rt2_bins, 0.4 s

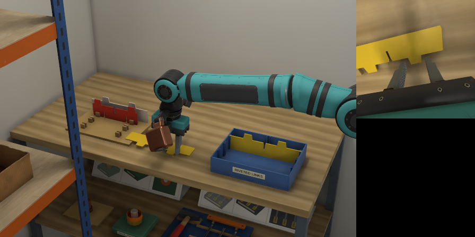R 963 -7 24, 5 -1 -100, -100 -1 -5, 42. Camera 313 1312 944, 37 -79 -48, -91 -42 -2

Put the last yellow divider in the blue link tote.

0 128 128 123 128 129 128 158
